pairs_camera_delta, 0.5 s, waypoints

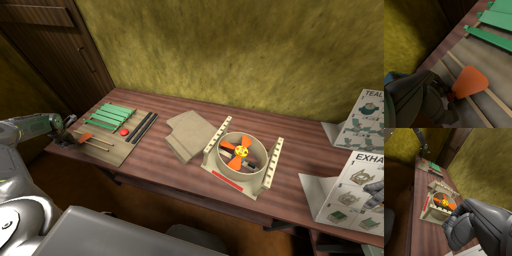R 389 169 292, -12 65 75, -56 -67 49, 0, tips 18 37 68, 14 40 105, 5 37 63, -9 34 55, -19 32 50. L -604 89 707, 33 71 62, 87 1 -49, 15, tips 14 -20 91, 14 -58 92, 5 -37 62, -8 -34 56, -18 -33 50. Base. Head 14 49. Camera 1413, 0 -66 -75

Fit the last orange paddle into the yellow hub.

R: position x=+0 y=+0 z=+0 thumb thumb_x=+0 thumb_y=+0 thumb_z=+1 index index_x=+0 index_y=+1 index_z=+1 middle middle_x=+0 middle_y=+0 middle_z=+0 ring ring_x=+0 ring_y=+0 ring_z=+1 little little_x=+0 little_y=+0 little_z=+1 | L: position x=+1 y=+1 z=+1 rotation rx=+0.1 ry=+0.4 rz=+0.1 grip=-8 thumb thumb_x=+1 thumb_y=-5 thumb_z=+0 index index_x=+0 index_y=+8 index_z=+0 middle middle_x=+0 middle_y=+0 middle_z=+0 little little_x=+1 little_y=+0 little_z=-1 | base forward=+0 left=-1 turn_left=+0.0 | head pan=-0.2 tilt=+0.0
